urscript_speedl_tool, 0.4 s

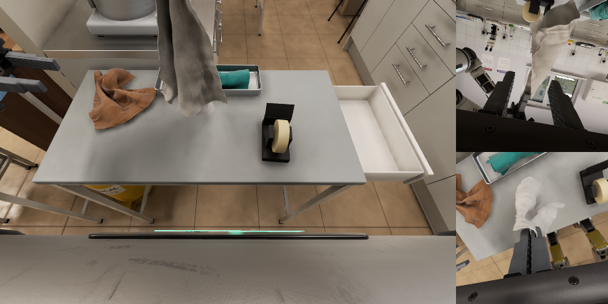R -70 90 296, -4 99 15, 97 7 -21, 2. L -326 231 277, 99 14 0, 0 0 100, 45. Base. Head 0 62. Camera 1252, 0 88 47, 100 0 0

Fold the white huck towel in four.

speedl(in_tool([0.010, 0.001, -0.004, -0.01, -0.02, 0.41]), a=5) # right
rq_move(242) # right
speedl(in_tool([0.000, 0.000, 0.000, 0.00, 0.00, 0.00]), a=5) # left
rq_move(151) # left
set_base([0.000, 0.000, 0.000])
set_head([0.00, 0.00])
